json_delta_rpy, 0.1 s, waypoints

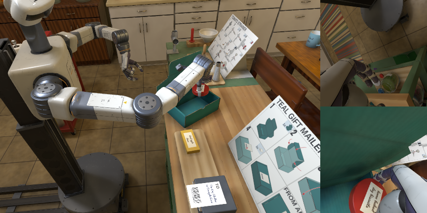R 712 -106 125, 6 -4 -100, 52 86 0, 81, tips 15 -1 126, 24 96 127, 6 93 125, -10 42 56, -22 42 51. L 438 137 124, 69 -32 -65, 72 35 60, 41, tips 15 -19 124, 24 -75 125, 6 -74 125, -10 -40 66, -21 -39 60. Base. Camera 294 -867 763, 19 72 -66, 96 -29 -4

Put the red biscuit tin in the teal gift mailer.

{"right": {"position": {"x": 0.0, "y": 0.0, "z": -17.0}, "rotation": {"roll": 0.3, "pitch": -0.1, "yaw": 0.7}, "grip": 0.69, "thumb": {"thumb_x": -0.2, "thumb_y": 16.9, "thumb_z": 1.4}, "index": {"index_x": -0.4, "index_y": -4.6, "index_z": 0.9}, "middle": {"middle_x": 0.1, "middle_y": -12.2, "middle_z": -0.9}, "ring": {"ring_x": -0.4, "ring_y": -0.6, "ring_z": 0.5}, "little": {"little_x": 0.3, "little_y": 0.1, "little_z": 0.1}}, "left": {"position": {"x": 1.0, "y": -0.1, "z": -0.2}, "rotation": {"roll": 0.0, "pitch": 0.2, "yaw": 0.9}, "middle": {"middle_x": 0.0, "middle_y": 0.1, "middle_z": 0.0}, "little": {"little_x": 0.1, "little_y": 0.0, "little_z": 0.0}}, "base": {"forward": -0.7, "left": 0.1, "turn_left": 0.0}}
